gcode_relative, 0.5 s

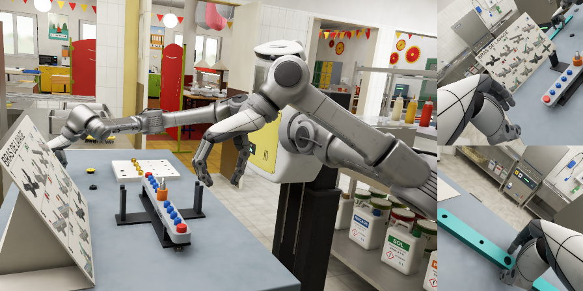R 814 -182 19, 0 0 -100, 100 4 0, 20, tips 14 25 134, 17 76 135, 7 47 80, -11 43 71. L 467 451 220, 0 0 -100, -97 26 0, 36, tips 14 -24 134, 25 -77 135, 7 -77 135, -11 -77 131. Base. Camera 742 1064 440, -38 -90 -23, -92 37 9

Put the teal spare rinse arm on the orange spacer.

T1 G91 G1 X-0.4 Y0.9 Z0.1 A-0.1 B0.0 C-0.5 S12.2
T1 M100 (thumb) 1.1 5.9 0.0
T1 M100 (index) -0.3 -6.3 0.1
T2 G91 G1 X0.0 Y0.0 Z0.0 A0.0 B0.0 C0.0 S36.5
